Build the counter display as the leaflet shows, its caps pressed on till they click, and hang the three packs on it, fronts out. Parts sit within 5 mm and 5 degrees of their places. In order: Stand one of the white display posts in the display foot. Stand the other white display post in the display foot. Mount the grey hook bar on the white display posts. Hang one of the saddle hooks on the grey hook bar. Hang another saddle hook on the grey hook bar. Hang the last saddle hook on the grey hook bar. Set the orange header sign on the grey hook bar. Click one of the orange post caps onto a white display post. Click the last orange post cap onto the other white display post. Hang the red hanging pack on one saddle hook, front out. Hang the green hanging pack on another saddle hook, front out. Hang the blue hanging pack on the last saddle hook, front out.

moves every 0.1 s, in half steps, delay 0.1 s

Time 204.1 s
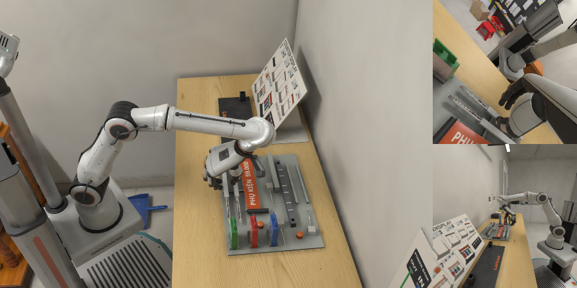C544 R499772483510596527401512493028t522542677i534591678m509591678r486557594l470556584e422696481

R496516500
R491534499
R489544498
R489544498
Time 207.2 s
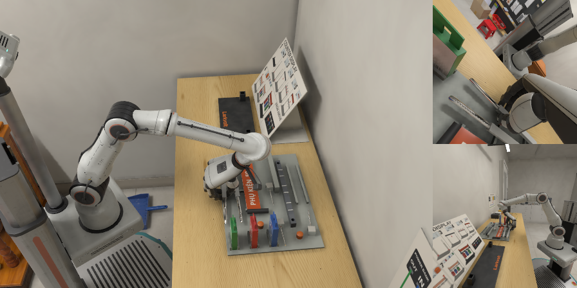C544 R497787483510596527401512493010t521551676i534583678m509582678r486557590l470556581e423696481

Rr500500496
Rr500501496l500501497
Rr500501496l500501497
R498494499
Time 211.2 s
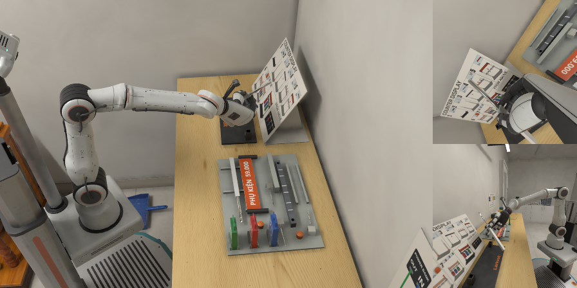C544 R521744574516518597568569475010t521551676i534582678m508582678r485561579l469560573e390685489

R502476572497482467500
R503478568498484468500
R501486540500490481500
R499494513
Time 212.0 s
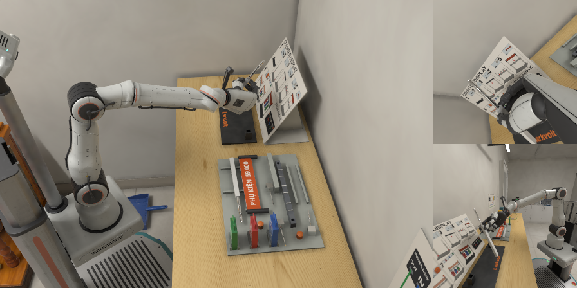C544 R522740588509518598583553483010t522551676i534582678m509582678r485561579l469560573e394686492

hold
R499498497
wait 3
R500488531498494487500
R500478564496486472500
R499476582493482465500
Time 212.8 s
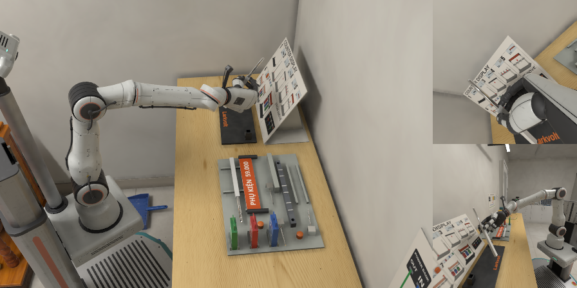C544 R522738595505519598589544487010t522551676i534582678m509582678r485561579l469560573e396686493

R496476578493484465500
R495474580496484465500
R493474580498486466500
R493476576497488467500
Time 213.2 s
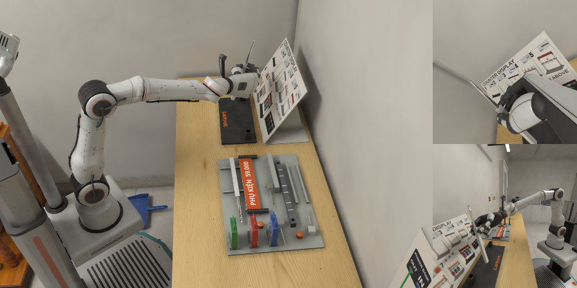C544 R521734610499523597597523496010t522551676i534583678m509582678r485561579l469560573e401688498

R493480568497490470500
R493488552499492476500
R495496535499494483500
R497496517
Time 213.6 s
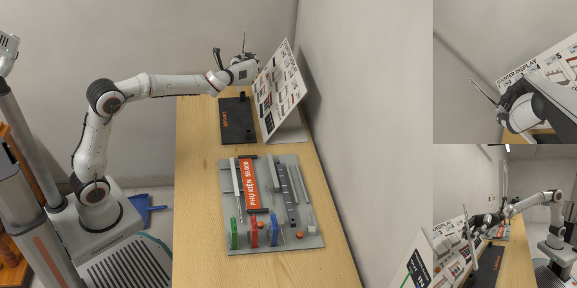C544 R520732624496527596600502504010t522551676i534583678m509582677r485561579l469560573e406691504

hold
hold
hold
hold
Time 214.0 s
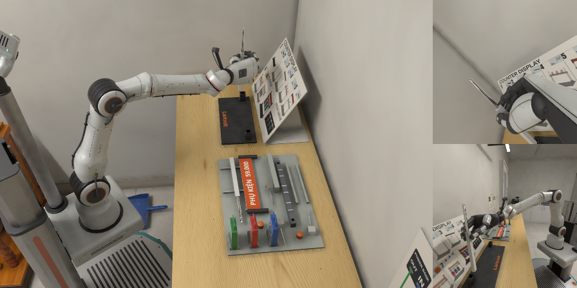C544 R520732625496526596600501504010t522551676i534583678m509582677r485561579l469560573e406691504

R497502498502500497500
R496506500503500492500
R496508500503500492500
R497506498503500492500
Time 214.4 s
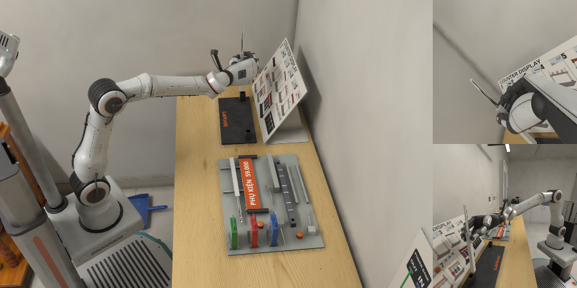C544 R520733625497526597600498504010t522551676i534583678m509582677r485561579l469560573e406691505

R497502498
hold
hold
hold
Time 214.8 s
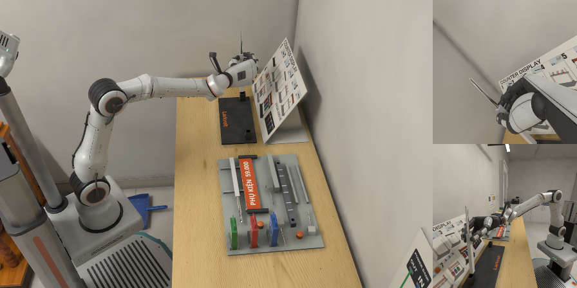C544 R519734625497525597600495504010t522551676i534583678m509582677r485561579l469560573e407691505

hold
R499500497
R500504500501502498500
R502508501
R501508503
R501504503
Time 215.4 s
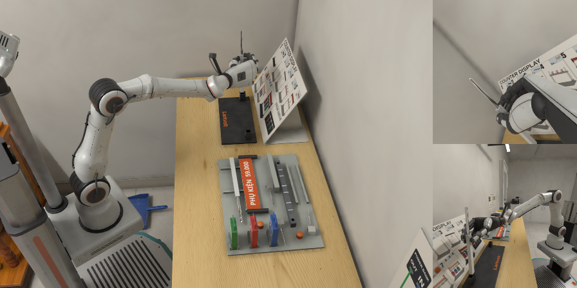C544 R520735625498525597600495503010t522551676i534583678m509582677r485561579l469560573e407692505

R501504503
R501506503
R501508503
R500506500
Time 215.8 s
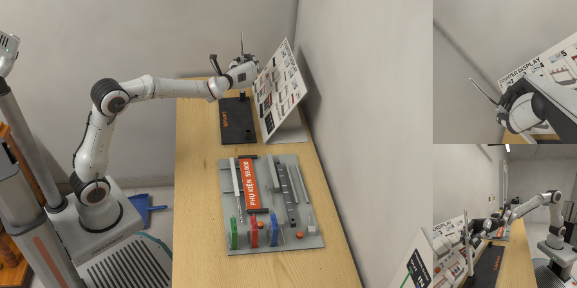C544 R520737626498525597600495503010t522551676i534583678m509582677r485561579l469560573e408692506

R498506499
R499508497
R499510497
R498512496
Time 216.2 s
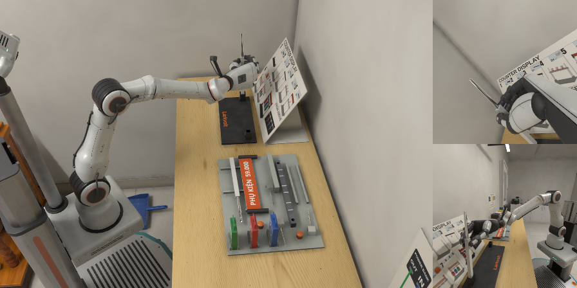C544 R520739626498524597600494503010t523551676i534583678m509582677r485561579l469560573e409693507

R498512496
R498510496
R499512497500502500500
R499512497
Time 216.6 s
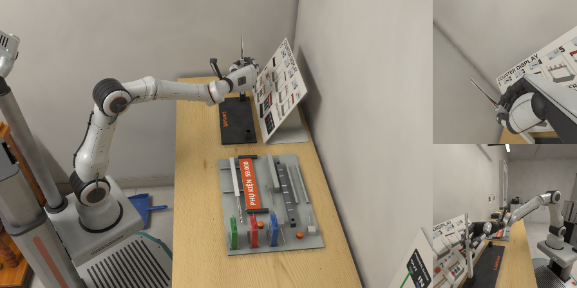C544 R520741626498524597600494503010t523551676i534583678m509582677r485561579l469560573e409693507

R498512499
R499512497
R499512497
R499514497
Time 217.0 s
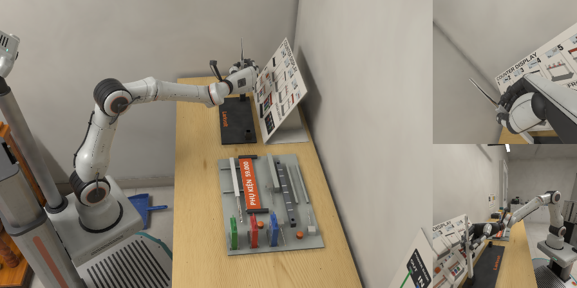C544 R520743626499524597600494503010t523551676i534583678m509582678r485561579l469560573e410693508

R499514497
R499494497500500500500
R498490496
hold
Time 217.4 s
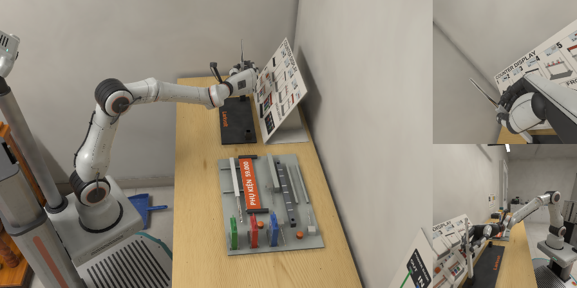C544 R520745626498525597600494503010t522551676i534583678m509582678r485561579l469560573e410694508

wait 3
Rt502526490i497487495m499488494
R498496496t502521493i498489497m499490496
R498500496t502518494i498491497m499491496
R500506496t502514496i499492498m499492497
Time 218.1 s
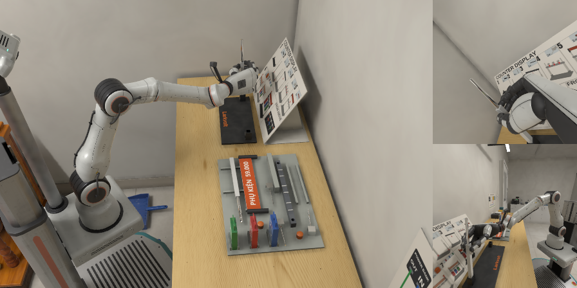C544 R520745626498524597600494503010t521551676i533583678m509582678r485561579l469560573e410694508

R499510497t501513496i499493497m499493497
R499514497t501512496
Rt501511497i499493498m500494497
R499496497500500500500
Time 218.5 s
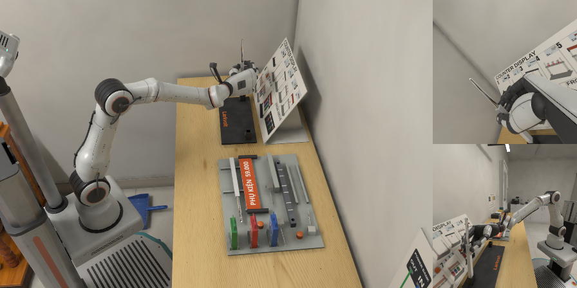C544 R520745626499524597600494503011t522551676i534584678m509583678r485561579l469560573e411694508

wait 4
Rt500507498i499496499m500496499
Rt500501500i500499500m500499500
Rt500499500i500501500m500501500
R498498499t500499500i500501500m500502500
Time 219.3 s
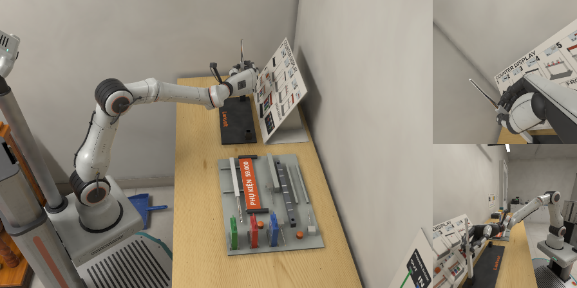C544 R520745626499524597600494503014t521549677i534584679m509583679r485561579l469560573e411694508

Rt501498500i500502500
Rt501498500i500503500m500503500
Rt500493499i500507499m500507499r500499502l501498503
Rt500493499i500507499m500508499r500499505l500498504
Rt499494500r501496507l501497508
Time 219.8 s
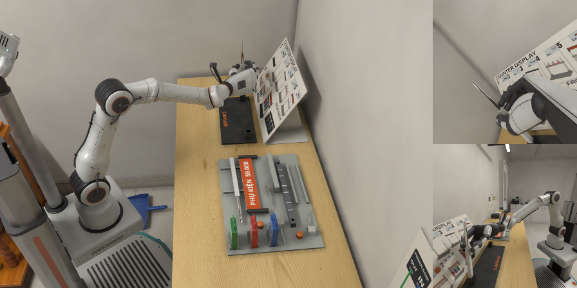C544 R520745626499524597600494503024t522544676i534590678m509590678r485560581l469558574e411694508

Rr500498508l501499505
Rr500500506l500501504
Rr500501505l501500502
Rr500500503l501500502
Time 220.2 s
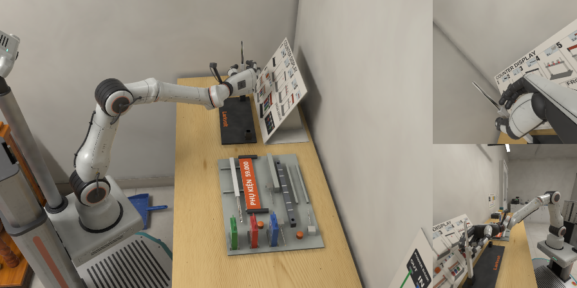C544 R520745626499524597600494503033t521539677i534593678m509593678r486558590l469557581e411694508

Rr500500503
Rr500499502l500499502
hold
hold
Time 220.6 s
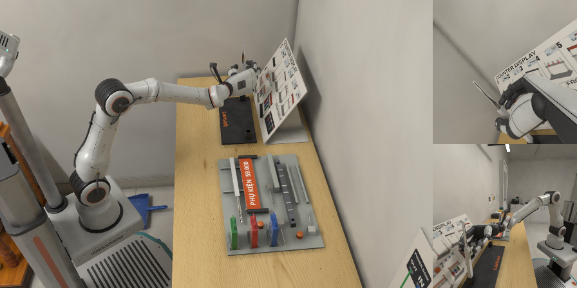C544 R520745626499524597600494503033t521539677i534593678m509593678r486557594l469556584e411694508

Rl501500501
hold
hold
hold
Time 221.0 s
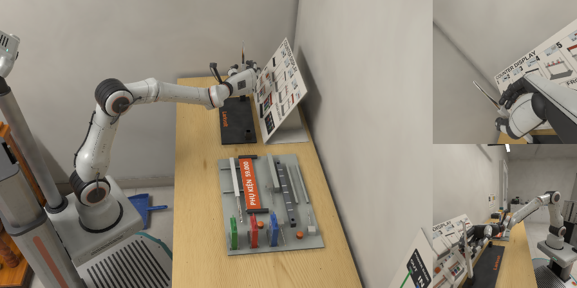C544 R520745626499524597600494503033t521539677i534593678m509593678r486557594l470556584e411694508

hold
hold
hold
hold
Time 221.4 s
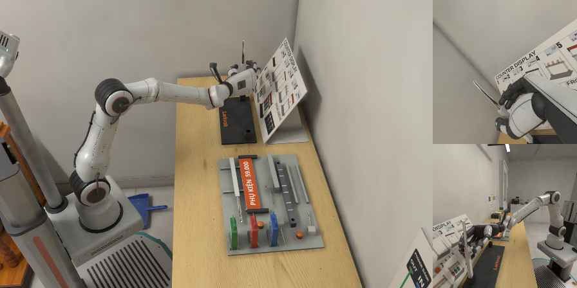C544 R520745626499524597600494503033t521539677i534593678m509593678r486557594l470556585e411694508

hold
hold
hold
hold
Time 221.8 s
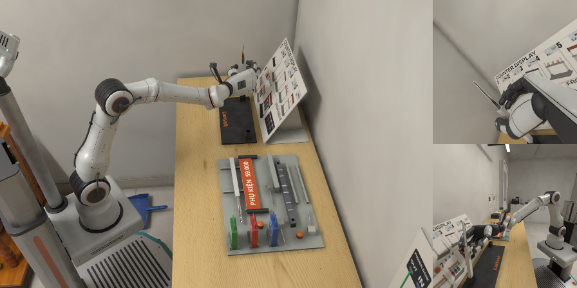C544 R520745626499524597600494503033t521539677i534593678m509593678r486557594l470556585e411694508

hold
hold
hold
hold
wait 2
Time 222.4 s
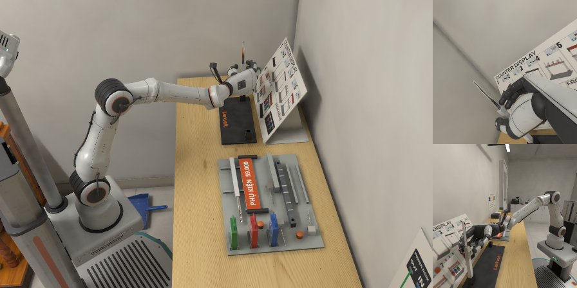C544 R520745626499524597600494503033t521539677i534593678m509593678r486557594l470556585e411694508

hold
R500492474t500503500i500497500m500497500
R499486448t501505499i499498500m500498500r500500499l500500499
R499482426t500502500r500501500l500499500
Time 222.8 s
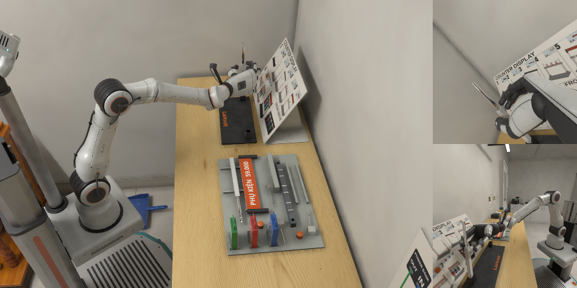C544 R520744621499523597600494503028t521542676i534591678m509591678r486557594l470556584e409692505

R498484416496500500500t500504499i500498499m500498499r500500499
R497490406489498498500t501510498i500495499m499495499r500501496l501501497
R493496394485498498500t500501500i501500500m499500500r499500500l501500500
R489508392479500496500t500503500i500498500m500498500r500500499l500500499
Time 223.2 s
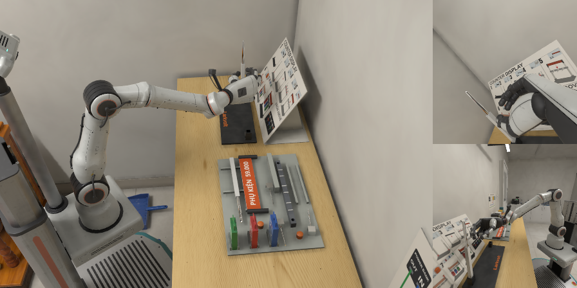C544 R519742601499529596600493503018t522549675i534588677m508588677r486557591l470556583e402688496

R488514394475500494500t499494502i500502501m500502501r500500502l500500502
R490518395475498494500
R489520392474498493500
R487520396473498495500r500500501
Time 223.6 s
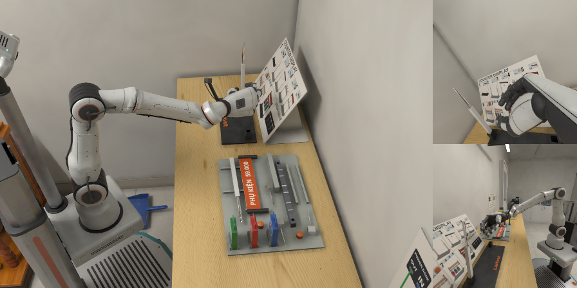C544 R517747578501546589599489504025t521543677i534590678m509590678r486557593l470556584e393685489

R489520397474500496500
R490522395474500496500
R488522394474498496500
R488520398474498496500
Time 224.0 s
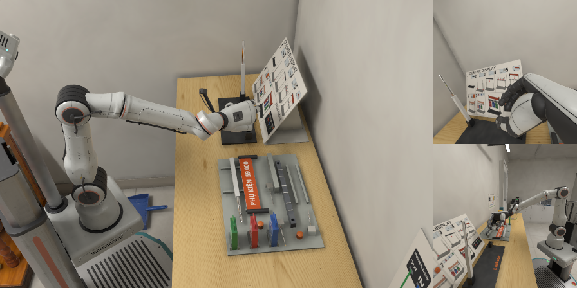C544 R515751558503559581599487506026t521543677i534590678m509590678r486557594l470556585e387684486

R487522396474498496500
R487522396473500498500
R489522397475500499500
R488522398475500499500
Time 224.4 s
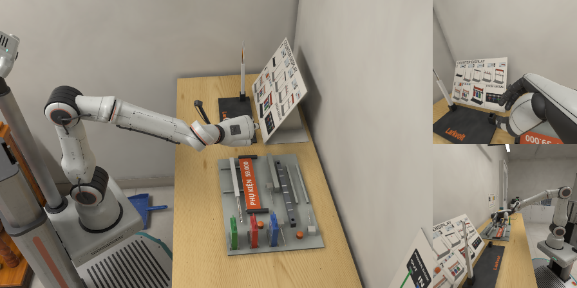C544 R513757532506574567598485508026t521543677i534590678m508590678r486557594l470556585e380684484

R486524397473502498500
R487524396472504496500
R488524398472504496500
R488528398471504498500
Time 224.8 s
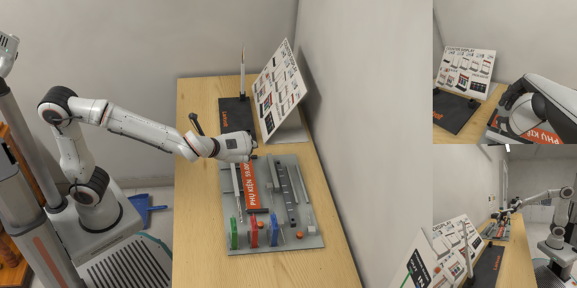C544 R510762513509583555598484509026t521543677i534590678m508590678r486557594l470556585e376684484

R488528398469506497500
R489526408470506495500
R491526419472506496500
R493528439478504498500
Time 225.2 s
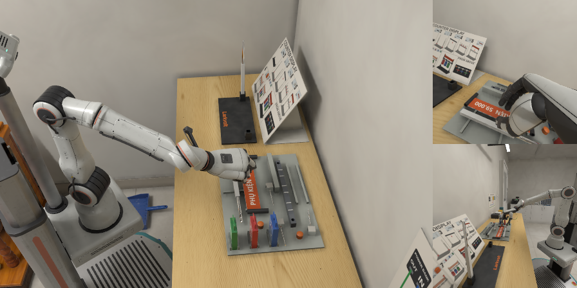C544 R508768491513592536598483508026t521543677i534590678m508590678r486557594l470556585e373684485

R495526459484504499500
R497516482
hold
hold
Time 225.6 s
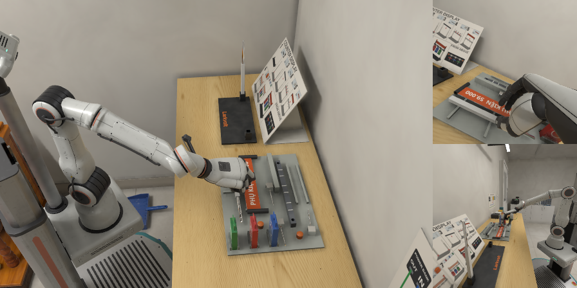C544 R507773483515595527598483507026t521543677i534590678m508590678r486557594l470556585e372684486

hold
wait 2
R500500500
R502500501
hold
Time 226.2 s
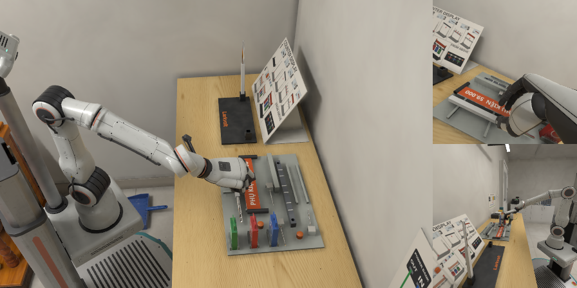C544 R507773483515595527598483507026t521543677i534590678m508590678r486557594l470556585e372684486

hold
hold
R500518500
R500536500
R499546502500498500500
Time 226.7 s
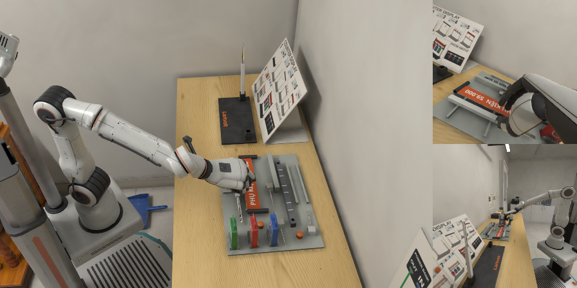C544 R508775483515595527598483507026t521543677i534590678m508590678r486557594l470556585e373684485

R500544500
R500536500
R500526500
R500512500
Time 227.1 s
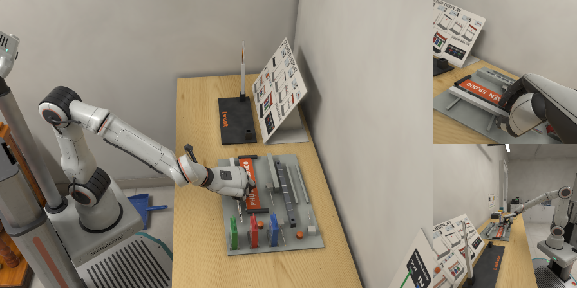C544 R508784483514595527598483508026t521543677i534590678m508590678r486557594l470556585e378684484

hold
R497498501
hold
hold
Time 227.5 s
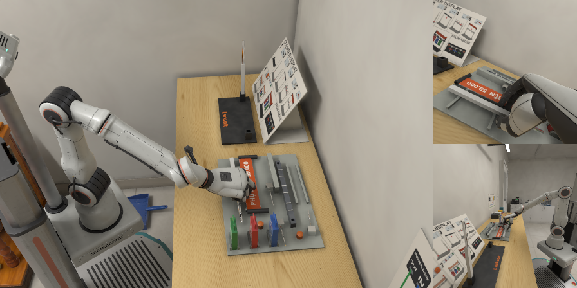C544 R508785483514595527598483508026t521543677i534590678m508590678r486557594l470556585e378684484

hold
R500502500
R500506500
R500508500
R500506500
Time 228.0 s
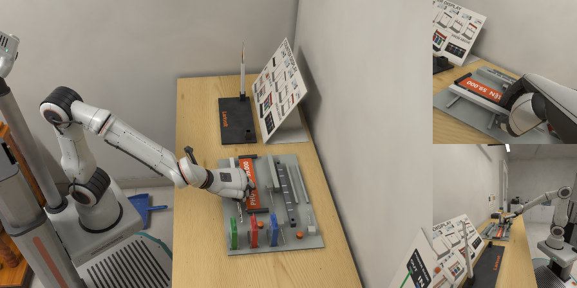C544 R508786483514595527598483508025t521543677i534590678m509590677r486557594l470556585e379684484

R500506500
R497506501500500500500m501501501
R500500500
R500498500
